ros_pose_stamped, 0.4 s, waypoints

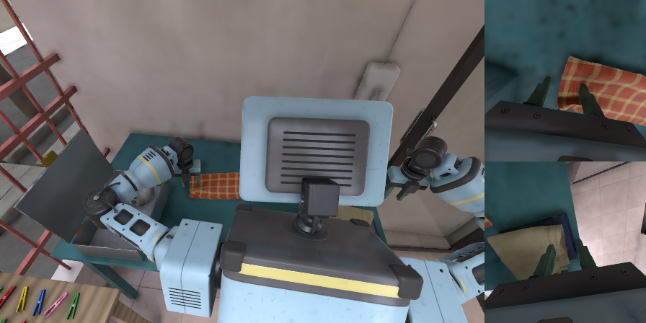R 422 -333 903, 0 0 -100, 1 -100 0, 40. L 486 411 742, 1 -4 -100, 22 -97 4, 55. Base. Camera -108 117 1569, 67 8 -74, 14 -99 2
right_pose: {position: {x: 0.4219, y: -0.3328, z: 0.9032}, orientation: {x: -1.000, y: -0.004, z: -0.002, w: 0.000}}
right_gripper: {position: 0.0395}
left_pose: {position: {x: 0.4856, y: 0.4107, z: 0.7416}, orientation: {x: 0.994, y: 0.112, z: 0.005, w: 0.018}}
left_gripper: {position: 0.0551}
base: {forward: 0.0000, left: 0.0000, turn_left: 0.000}

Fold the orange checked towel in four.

left_pose: {position: {x: 0.4862, y: 0.4108, z: 0.7324}, orientation: {x: 0.994, y: 0.112, z: 0.005, w: 0.018}}
